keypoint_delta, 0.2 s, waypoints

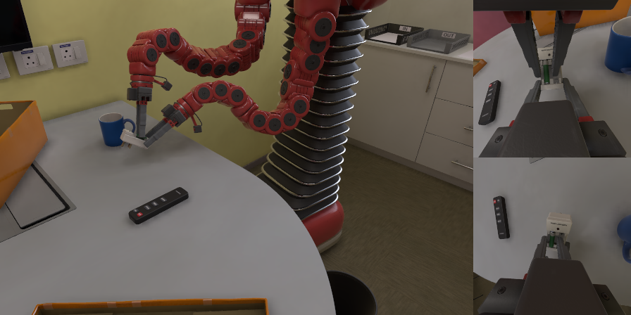R -294 493 959, -6 91 -42, -50 34 80, 20. L -282 524 964, -72 47 -51, -45 24 86, 43. Camera 1344, 0 52 86, 100 0 0

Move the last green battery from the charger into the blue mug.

R499501500489505515509492483 L501499501504497492495502509
